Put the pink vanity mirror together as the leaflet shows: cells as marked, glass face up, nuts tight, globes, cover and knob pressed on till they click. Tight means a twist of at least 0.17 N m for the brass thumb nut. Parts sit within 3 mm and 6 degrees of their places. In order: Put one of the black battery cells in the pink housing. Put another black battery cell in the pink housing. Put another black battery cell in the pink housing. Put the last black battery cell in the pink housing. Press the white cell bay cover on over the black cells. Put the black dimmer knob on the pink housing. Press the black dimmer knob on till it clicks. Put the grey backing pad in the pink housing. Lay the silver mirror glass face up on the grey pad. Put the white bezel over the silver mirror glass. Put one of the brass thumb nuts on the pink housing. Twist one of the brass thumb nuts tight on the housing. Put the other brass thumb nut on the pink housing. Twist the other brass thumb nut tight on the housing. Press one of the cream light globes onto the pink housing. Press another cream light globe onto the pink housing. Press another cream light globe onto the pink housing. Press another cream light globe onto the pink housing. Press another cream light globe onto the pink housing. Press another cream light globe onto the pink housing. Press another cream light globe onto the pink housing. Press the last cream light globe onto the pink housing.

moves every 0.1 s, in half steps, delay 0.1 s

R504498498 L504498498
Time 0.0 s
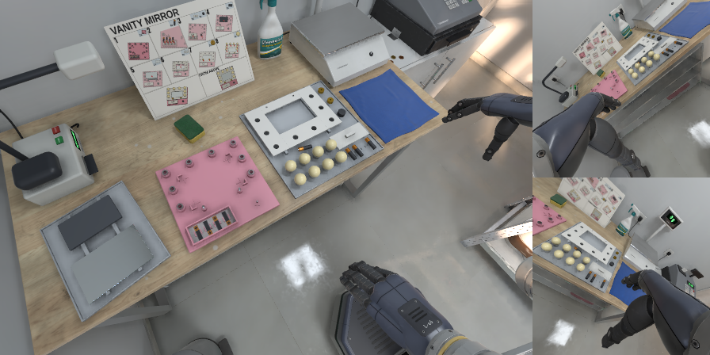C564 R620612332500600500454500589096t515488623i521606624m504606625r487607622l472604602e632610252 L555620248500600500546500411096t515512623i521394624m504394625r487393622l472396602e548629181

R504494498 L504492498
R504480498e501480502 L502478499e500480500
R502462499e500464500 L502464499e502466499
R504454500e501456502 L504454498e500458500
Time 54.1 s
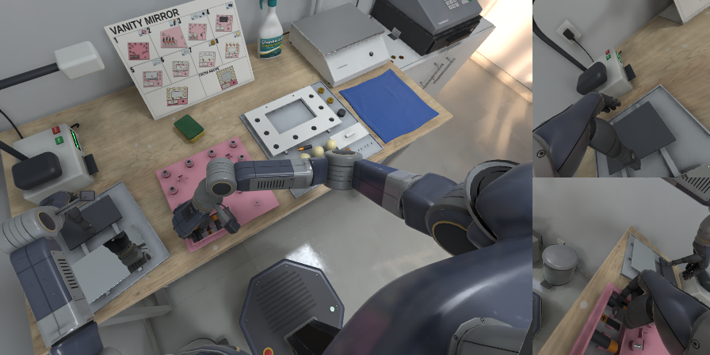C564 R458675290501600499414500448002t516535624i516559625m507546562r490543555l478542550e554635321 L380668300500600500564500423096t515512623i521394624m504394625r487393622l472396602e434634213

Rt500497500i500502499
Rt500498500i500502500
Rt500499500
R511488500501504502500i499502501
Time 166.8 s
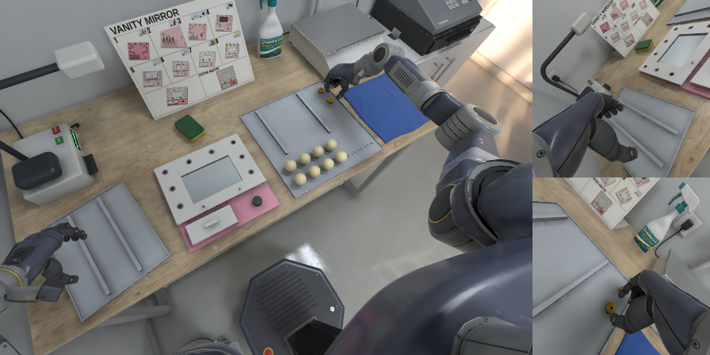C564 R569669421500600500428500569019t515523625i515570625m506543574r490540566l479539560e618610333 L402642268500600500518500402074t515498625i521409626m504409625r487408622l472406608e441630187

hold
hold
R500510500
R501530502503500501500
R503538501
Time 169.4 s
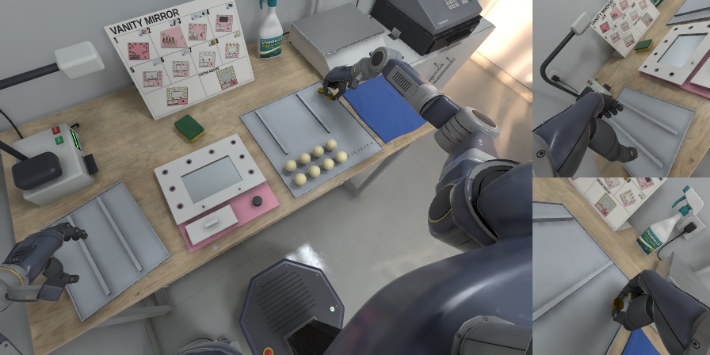C564 R566670418500600501425499566008t515531624i516564625m506544567r490540559l479540554e619611332 L402642269500600500518500402074t515498625i521409626m504409625r487408622l472406608e441630187

R423484416500470500500e511504491
R417494412500468500500e504506494
R416496410498466501500m500501498r499501499l500501499e496506500
R416496410498466501500e489506505
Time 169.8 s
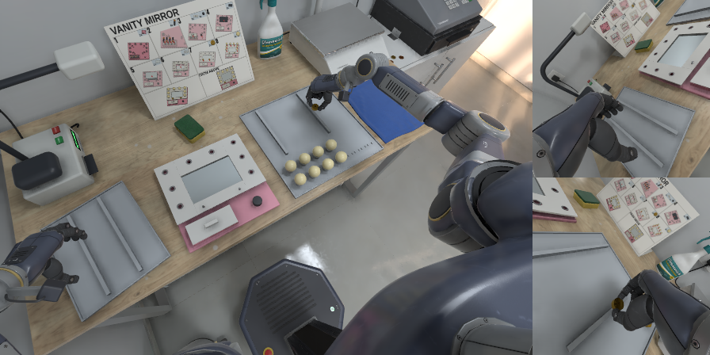C564 R548667400501600501412500547008t515531624i515564625m506544564r490541558l479541552e622611330 L402642268500600500518500402074t515498625i521409626m504409625r487408622l472406608e441630187

R416496410498468501500e484506509
R416496410498468501500r500501499l500500499e478504514
R417494412500466500500e470504517
R419494411500466500500e465502519
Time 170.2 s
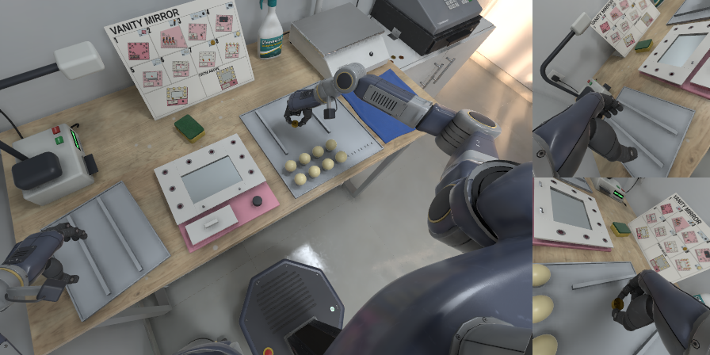C564 R529666380500600501403500523008t515531624i515564625m506545563r490542556l478542551e619612332 L402642268500600500518500402074t515498625i521409626m504409625r487408622l472406608e441630187

R419496411498468501500e457502522
R417496412498468501500e449502524
R417496412500466500500e443502524
R419496411500466500500e436502523
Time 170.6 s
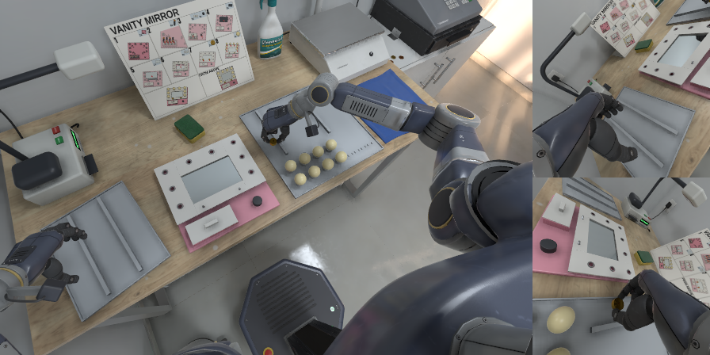C564 R510665361501600501400501498008t515531624i515564625m506545563r490542556l478542551e610612337 L402642268500600500518500402074t515498625i521409626m504409625r487408622l472406608e441630187

R419496411498468501500e429500522
R417494412499468503500e422498520
R417494412501468502500e416498516
R419494411500468500500e409498511
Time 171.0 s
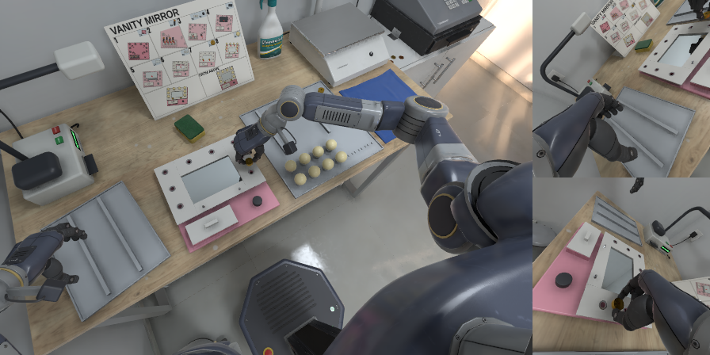C564 R491665341500600500404500473008t515531624i515564625m506545563r490542556l478542551e594612342 L402643268500600500518500402074t515498625i521409626m504409625r487408622l472406608e441630187

R419494413500468500500e403498502
R420496414501468502500e398496496
R423496416499468503500e401496488
R433496424498472501500e410498482
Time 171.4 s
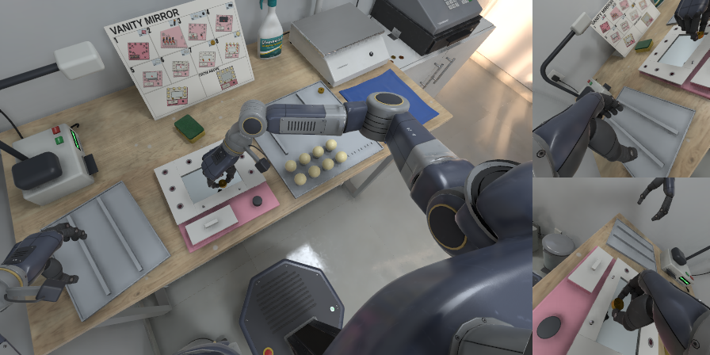C564 R472664322501600501414501449008t515531624i515564625m506545563r490542556l478542551e573611343 L402642268500600500518500402074t515498625i521409626m504409625r487408622l472406608e441630187

R445500437500478500500e424496480
R461508456501484502500
R479516476501490502500
R493516490
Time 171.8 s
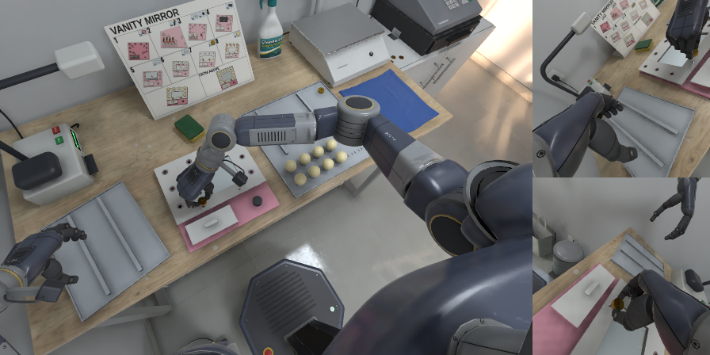C564 R460665310501600501423501436008t515531624i515564625m506545563r490542556l478542551e556610339 L402643268500600501518501402074t515498625i521409626m504409625r487408622l472406608e441630187

R500506496
hold
hold
hold
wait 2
